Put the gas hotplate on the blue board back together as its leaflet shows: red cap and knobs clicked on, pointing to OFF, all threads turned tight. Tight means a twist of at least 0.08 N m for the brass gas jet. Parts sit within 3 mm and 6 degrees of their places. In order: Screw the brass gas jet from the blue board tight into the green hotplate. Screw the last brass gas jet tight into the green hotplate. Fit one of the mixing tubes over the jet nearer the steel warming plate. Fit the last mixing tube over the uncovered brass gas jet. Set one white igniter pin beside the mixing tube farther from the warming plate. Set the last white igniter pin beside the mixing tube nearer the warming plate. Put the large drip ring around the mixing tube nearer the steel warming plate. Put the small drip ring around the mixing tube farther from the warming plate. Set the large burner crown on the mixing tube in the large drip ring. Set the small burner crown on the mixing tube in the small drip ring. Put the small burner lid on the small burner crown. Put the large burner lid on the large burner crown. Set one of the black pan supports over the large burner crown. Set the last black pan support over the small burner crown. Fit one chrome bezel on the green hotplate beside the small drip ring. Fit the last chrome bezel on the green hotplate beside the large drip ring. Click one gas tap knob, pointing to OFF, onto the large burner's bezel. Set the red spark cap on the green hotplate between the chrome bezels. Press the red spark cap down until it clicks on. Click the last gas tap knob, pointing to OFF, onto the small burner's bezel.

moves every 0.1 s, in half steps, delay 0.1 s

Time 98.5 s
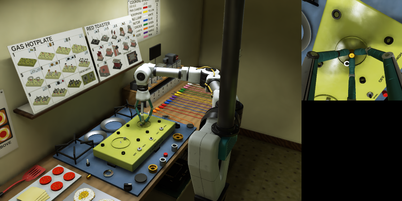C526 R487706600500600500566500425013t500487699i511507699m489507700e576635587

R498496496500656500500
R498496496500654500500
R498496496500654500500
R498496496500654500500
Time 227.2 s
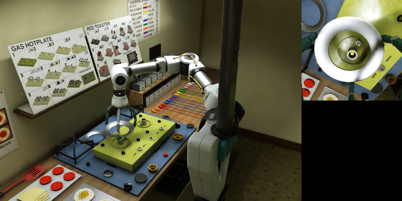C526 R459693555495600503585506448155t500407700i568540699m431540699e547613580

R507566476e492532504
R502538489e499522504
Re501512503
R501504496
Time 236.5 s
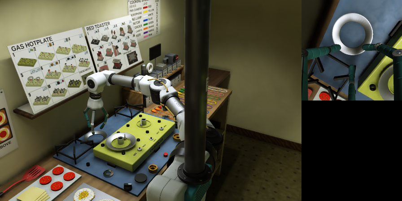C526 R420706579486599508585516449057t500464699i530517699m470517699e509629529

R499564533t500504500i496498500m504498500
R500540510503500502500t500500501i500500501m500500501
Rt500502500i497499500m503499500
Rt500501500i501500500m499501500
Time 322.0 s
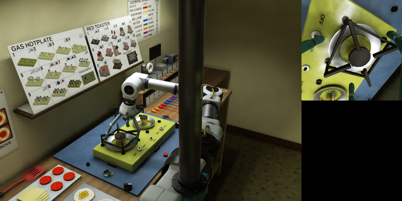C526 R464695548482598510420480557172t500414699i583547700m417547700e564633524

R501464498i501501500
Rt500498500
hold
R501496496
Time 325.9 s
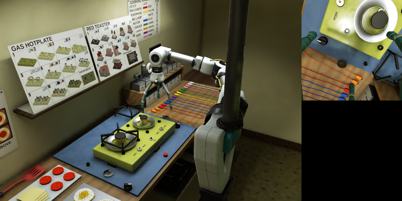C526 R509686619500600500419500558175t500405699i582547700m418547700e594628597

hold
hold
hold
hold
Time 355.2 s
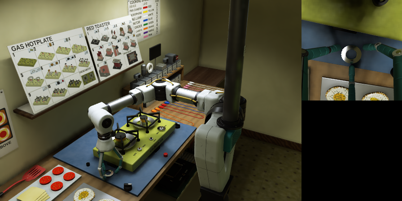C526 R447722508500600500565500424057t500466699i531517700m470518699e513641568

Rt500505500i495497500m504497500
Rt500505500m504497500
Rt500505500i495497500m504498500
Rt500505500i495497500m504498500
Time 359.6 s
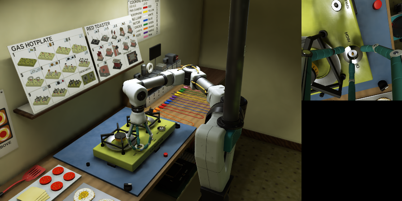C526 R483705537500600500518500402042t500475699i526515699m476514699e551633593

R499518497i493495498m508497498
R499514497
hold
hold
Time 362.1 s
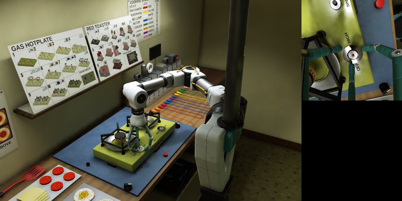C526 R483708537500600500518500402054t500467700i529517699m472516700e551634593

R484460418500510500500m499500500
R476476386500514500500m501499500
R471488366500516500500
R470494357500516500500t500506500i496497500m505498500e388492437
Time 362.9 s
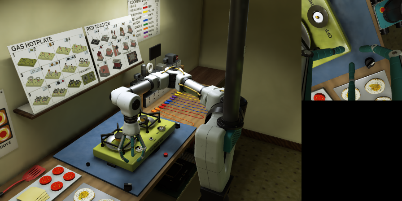C526 R476702504500600500504500400034t500478700i521512699m479512700e521630576

R475534381499514502500t500505499i495497499m505497499
R482550410499510502500t500501500i499499500m502499500
R491556443499506502500t500499500i499500500
R497544473
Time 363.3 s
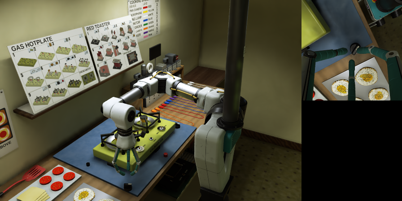C526 R472706487500600500497500400025t500482699i517510699m483510699e511632566

R501526488
R501512496
hold
hold
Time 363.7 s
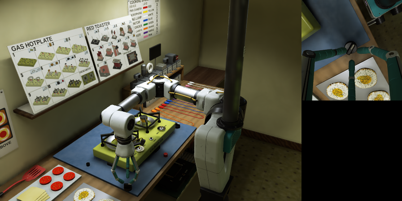C526 R472712484500600500496500400028t500480700i517511699m482510700e509635564

hold
R501516498
R503532499
R503544499
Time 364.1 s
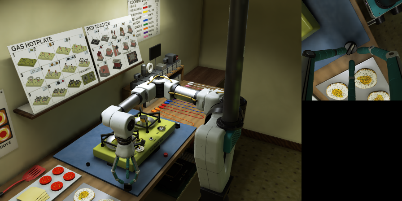C526 R472714484500600500496500400028t500480700i517511699m482510700e509636564

R503540499500502500500
R502528497
hold
hold
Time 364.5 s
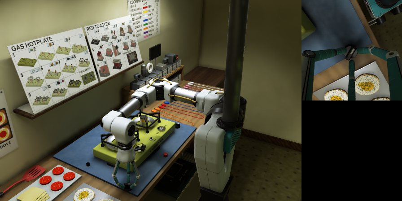C526 R472719484500600500495500400028t500480700i517511699m482510700e509639564

Rt500503500i499499500m503498500
Rt500505500i497498500m504497500
Rt500505500m505497500
Rt500499500i497498501m501500500
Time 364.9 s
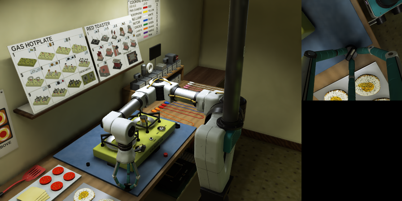C526 R472719484500600500495500400022t500483700i515509699m485509700e509639564

Ri496498500
R501500498t500498500i496497500
Ri495497500
Ri496497500
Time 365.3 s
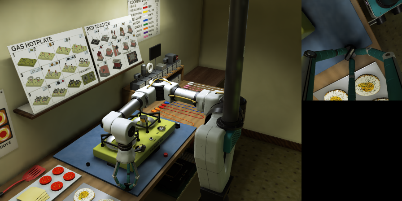C526 R472719484500600500495500400020t500482700i511507700m485509700e509639564

Rt500504499i497498499m505497499
Rt500505499i496497498m506496498
Ri497498498
Rt500505499i496497498m505497498
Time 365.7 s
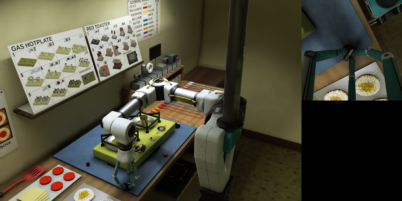C526 R472719484500600500495500400013t500484699i509506699m490507698e509639564

hold
hold
R501470498500498500500t500504499m501497500
R501440498500494500500i497497499
R503400507502476501500
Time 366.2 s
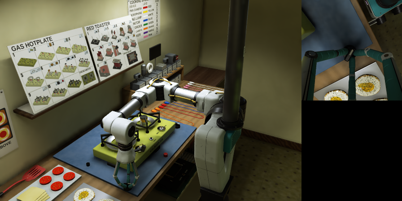C526 R472718484500600500495500400012t500484699i508506699m490506698e510638565

R505380518500452500500m503498499
R508388535500416500500
R511412547501386498500
R515448556501366498500
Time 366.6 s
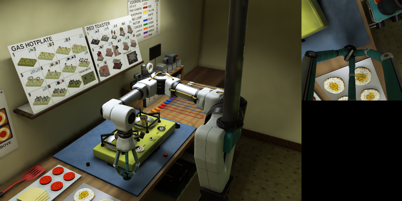C526 R473701488500600500523500403011t500484699i508506699m491506698e513629568

R515472559501358498500
R514488561500354500500t500505499i497496499m502497499
R514496561500352500500t500506498i495495498m503496498e550506544
R514498561500352500500m503496499
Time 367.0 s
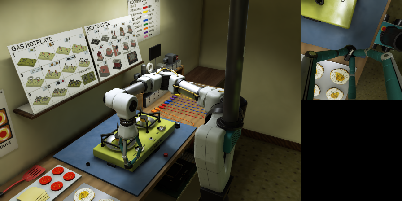C526 R475696497500600500583500444011t500484699i507506699m491506698e520630575

R514498561502352501500
R515498559502352501500i496495498
R514498561502352501500
R514498561501352498500
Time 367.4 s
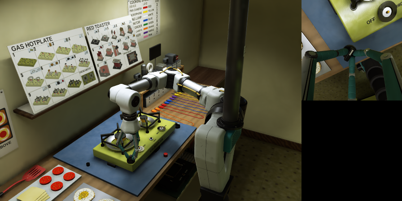C526 R477696507500600500598500519010t500485699i507506699m492506699e527631581

R514498561501352498500
R515498559501352498500
R515498559500352500500
R515498559500352500500e558508533
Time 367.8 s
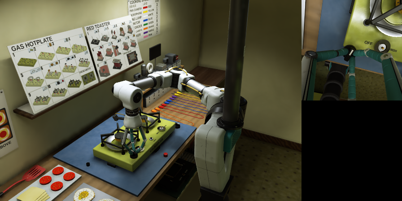C526 R479696517500600500556500583010t500485699i507506699m492506699e535633586

R514498561500352500500e557504530
R514498561500352500500e557502527
R512498560500352500500
R512498560500356500500
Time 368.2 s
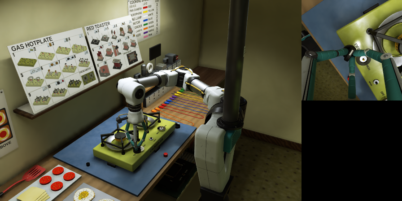C526 R481696527500600500481500598010t500485699i507506699m492506699e543633590

R513500555501364498500
R511506544503390499500i497494499m502496499
R508512530503422499500
R504512515500456500500
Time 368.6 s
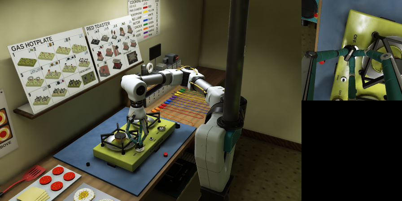C526 R483697535500600500423500563010t500484699i507505699m492505699e550635593

Rt500504499i499496498m500497499
R501502498500492500500
hold
Rt500505499i499496499m500498500
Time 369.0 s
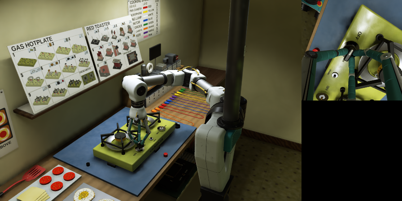C526 R483698537500600500415500552011t500484699i507505698m491505698e551636593

hold
R499498497
R495502497502500497500
R490506493503500495500
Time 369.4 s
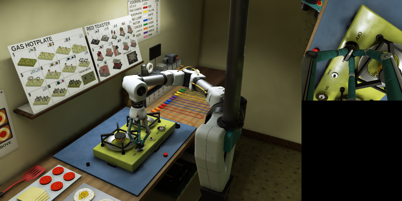C526 R483698537500600500415500552011t500484700i507505698m491505699e550636593

R490506493
R492504494502500497500
R498504496
R499506497
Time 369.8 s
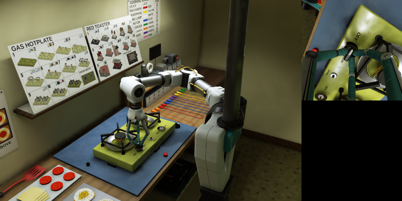C526 R482700537502600502415501552011t500484700i507505698m491505699e547636592

R501512498
R499514497
hold
hold
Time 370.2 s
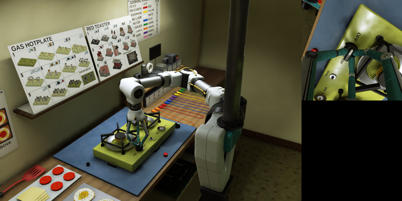C526 R482702537503600502415501552011t500484700i507505698m491505699e547637592

hold
hold
R501508498
R501518498
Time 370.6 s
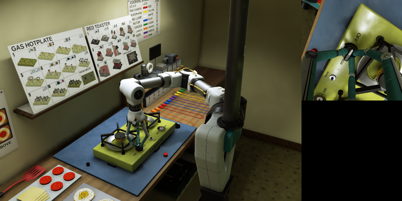C526 R482702537503600502415501552011t500484700i507505698m491505699e547637592

R501526498
R499532497
Rt500506499i496497499m503498499
R499530497t500506499i496496499m504498499
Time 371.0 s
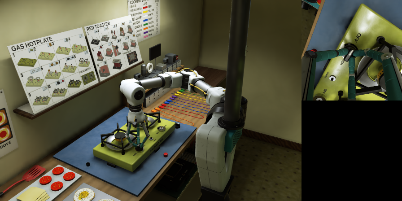C526 R482703536502600502415501552011t500484699i507506698m491506698e547637592

hold
Rm504497499
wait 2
R498516499t500504500i497496500m502498500
R498506499i498497500
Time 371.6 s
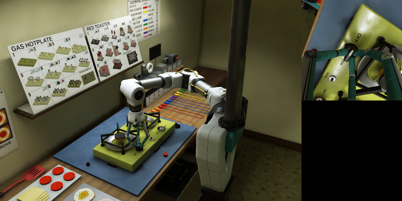C526 R482703536502600501414501552010t500485698i507506698m491506698e547638592

R498498499t500503500i499497500m501499500
R499494497i499498500m500499500
R499490497i500499500
R501486496
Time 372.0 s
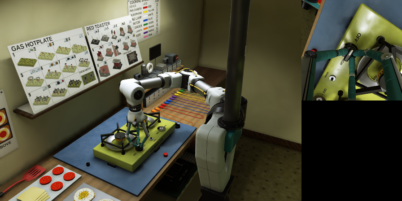C526 R482703537503600501414502552011t500484699i507505698m491506698e547637592

Rt500504499m499500500
Rt500504499
hold
hold
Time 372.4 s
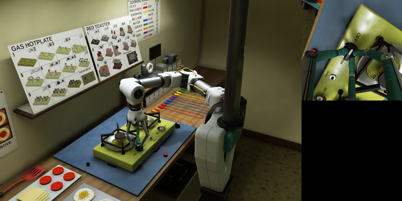C526 R482701536503600502415501552012t500483699i507506698m491506698e547637592

R501496498
hold
Rt500503499i500499500
Rt500501500i503500501m498501501
Rt500498500i507503501m494503501
Rt500496500i510504501m492504501
hold
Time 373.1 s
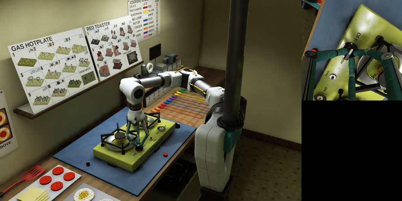C526 R482701537502600502415501552019t500482700i512507699m487508699e547637592

hold
Rm499501500
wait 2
R513482499t500497500i503502500m498501500
R530470502
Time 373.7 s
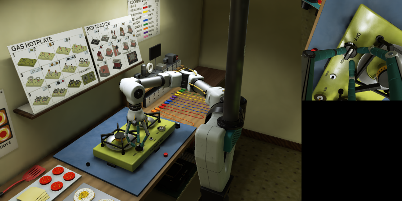C526 R482701537503600502415501552029t500479700i518510700m482511699e547637592

R565468508499502502500t500498500m498501500e565486523
R597480514499504502500e596492530
R622492516498506503500e622498531
R631502518499506502500e639500531
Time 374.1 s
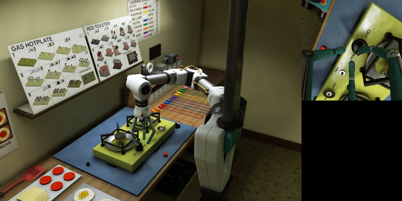C526 R494697539501600501415501553034t500476700i521512700m480512699e559635596

R627520517499506502500e638510522
R616542515499506502500
R591570512
R563586507
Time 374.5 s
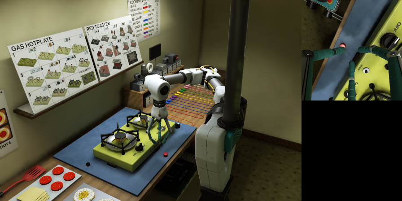C526 R512702542499600500417499556034t500476700i521512700m480512699e579637599

R535582502
R516564499
R505538496
hold
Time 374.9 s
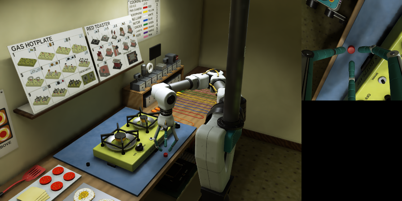C526 R517713542500600500417500556034t500476700i520512700m480512699e584641599

hold
hold
hold
R500516500
R502534501
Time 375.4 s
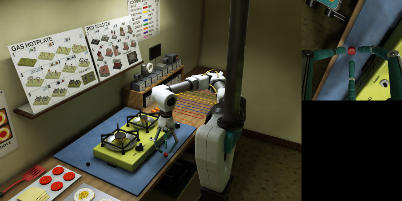C526 R517715542500600500417500556034t500476700i520512700m480512699e584642599

R502544501
R500540500
R501526498
hold
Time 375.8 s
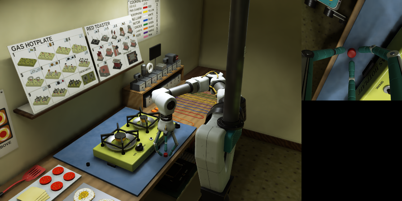C526 R517721543500600500417500556034t500476700i520512700m480512699e585644598

hold
Rt500503500i497498500m502499500
Rt500505500i495497500m504497500
R499498497t500505500i495497500
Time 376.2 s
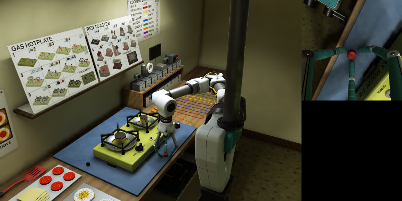C526 R517722543500600500417500556033t500477700i520512700m480512699e585645598

Rt500505500i495497500m504498500
Rt500505500i495497500m504498500
Rt500505500i495497500m504498500
Rt500501500i499499500m501500500
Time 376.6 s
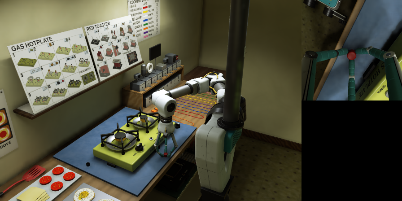C526 R517722543500600500417500556020t500484700i514508700m485508700e585645598

Rt500504498i494496497m506497498
Rt500506497i491495496m508495497
Rt500506498i492495497
hold
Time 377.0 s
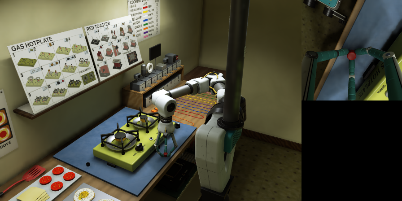C526 R517722543500600500417500556017t500485699i512507699m486508700e585645598

hold
R499472497
R499444497
R494408501e508460503
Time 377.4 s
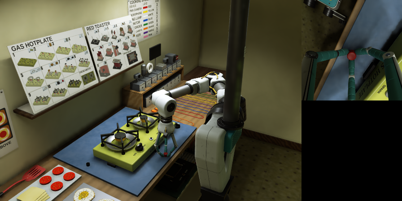C526 R517721543500600500417500556017t500485699i512507700m486508699e585644598

R489390509
R463402533
R437430556
R416460576
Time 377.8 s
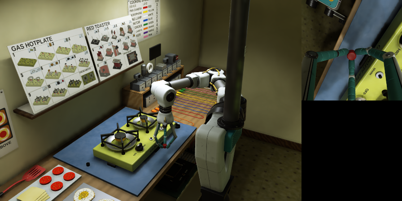C526 R514706546500600500417499556017t500485699i512507700m486508699e583638599

R411480579
R425492567
R444496549
R466498528
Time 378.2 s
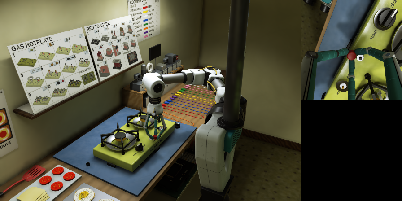C526 R501703557500600500417501556017t500485699i512507700m486508699e578638599

hold
hold
hold
hold
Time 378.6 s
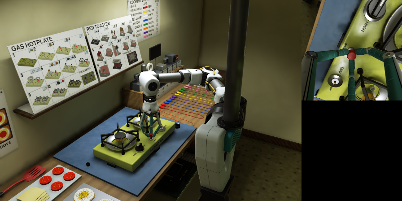C526 R498703560500600500417500556017t500485699i512507700m486508699e577638599

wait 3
R502496497
hold
hold
R501504496
R502512494502502501500
R503520495
